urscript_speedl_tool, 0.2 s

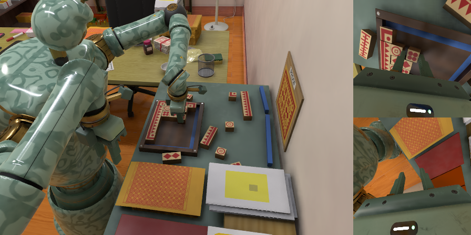R -189 470 392, 0 100 -1, 87 0 -49, 39. L -22 668 740, 4 97 22, -15 23 -96, 35. Base. Camera 1511, -4 68 74, 100 6 0

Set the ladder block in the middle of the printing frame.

speedl(in_tool([0.000, 0.000, 0.000, 0.00, 0.00, 0.00]), a=5) # right
rq_move(164) # right
speedl(in_tool([-0.001, -0.035, 0.004, 0.05, 0.01, 0.01]), a=5) # left
rq_move(174) # left
set_base([0.000, 0.000, 0.00])
